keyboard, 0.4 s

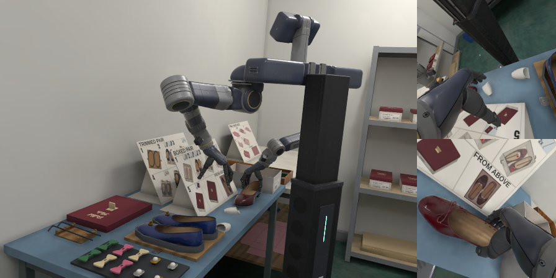R 246 504 1656, 8 100 -4, -88 9 46, 60, tips 15 9 125, 21 85 126, 4 84 125, -13 81 122, -28 82 109. L 47 390 1368, -12 99 9, -99 -12 6, 96, tips 15 12 123, 21 -106 124, 4 -106 125, -13 -107 122, -28 -104 102. Base. Camera 553, 1 16 99, 100 -6 0

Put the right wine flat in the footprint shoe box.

R> r34 w2 q1 x16 index 1 -3 -1 middle 1 -3 -1 ring 1 -1 -1 little 0 -2 0
